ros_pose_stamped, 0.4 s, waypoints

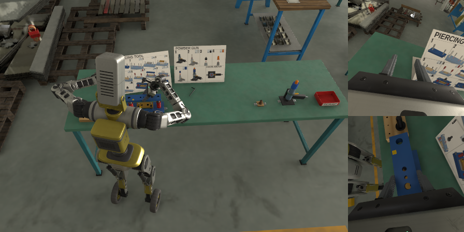R 395 -42 154, -16 59 -79, 96 27 0, 56. L 484 278 246, 78 32 -53, 38 -92 0, 48. Base. Camera -762 -533 1518, 60 14 -79, 22 -98 -1
right_pose: {position: {x: 0.3948, y: -0.0421, z: 0.1543}, orientation: {x: -0.570, y: -0.755, z: -0.197, w: 0.258}}
right_gripper: {position: 0.0559}
left_pose: {position: {x: 0.4842, y: 0.2782, z: 0.2460}, orientation: {x: -0.857, y: -0.171, z: -0.476, w: 0.094}}
left_gripper: {position: 0.0478}
base: {forward: 0.0000, left: 0.0000, turn_left: 0.000}

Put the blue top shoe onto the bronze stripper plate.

right_pose: {position: {x: 0.4023, y: -0.0405, z: 0.1458}, orientation: {x: -0.570, y: -0.754, z: -0.201, w: 0.259}}
right_gripper: {position: 0.0457}
left_pose: {position: {x: 0.4832, y: 0.2781, z: 0.2466}, orientation: {x: -0.857, y: -0.171, z: -0.477, w: 0.094}}
